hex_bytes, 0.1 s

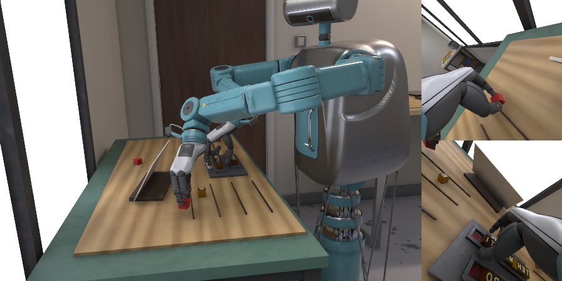R 11 354 1144, -1 100 1, -100 -1 -10, 27, tips 15 17 124, 15 76 125, 6 44 74. L -80 346 819, 0 100 0, 24 0 97, 9, tips 15 -29 124, 16 -61 125, 7 -45 62. Base. Camera 401, -1 24 97, 100 4 0

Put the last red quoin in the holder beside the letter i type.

7E582F7AB80681D81DB7280080080080080080080080080080780B7F3800800800FFF800800800800800800800800800800800800
